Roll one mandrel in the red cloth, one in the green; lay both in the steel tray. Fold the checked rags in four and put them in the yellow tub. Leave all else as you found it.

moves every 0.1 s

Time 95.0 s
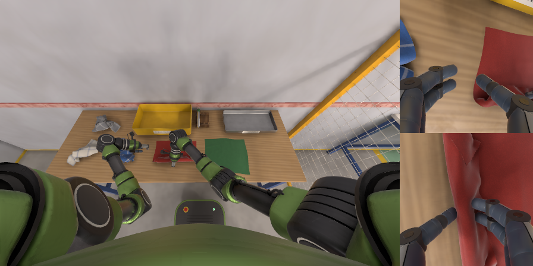C558 R458710331475596510502490599008t500487642i512509644m488515647e529644279 L410698344517595526598480509026t500522646i512479647m488479647e437653260 E500558

R501490500t500532484m500471487
R502497498t500515492i500489495m500480491
Rt500516492i500487494
Rt500514494i500489496m500486494
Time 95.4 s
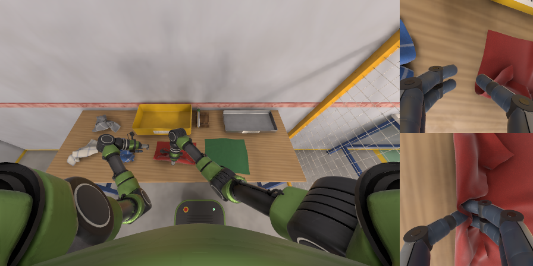C558 R458709332476596510502490599000t500494640i512504643m488506644e529644279 L410698344517595526598480509026t500522646i512479647m488479647e437653260 E500558

Rt500509497i500493498m500490496
Rt500503499i500497499m500494498
Rt500504499i500496499m500493498
hold
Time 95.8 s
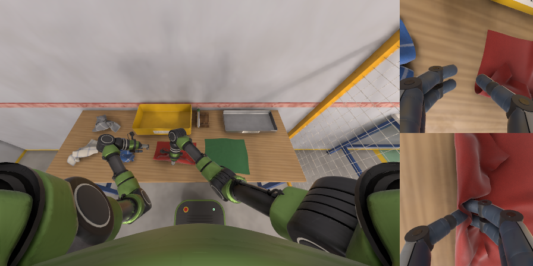C558 R458709332476596510502490599000t500494641i512505644m488506645e529644279 L410698344517595526598480509026t500522646i512479647m488479647e437653260 E500558

hold
Rt500507497i500494497m500491496
R501500500t500511495i500490495m500488494
R501500501t500514493i500488494m500485493
R501500502t500516491i500485493m500483492
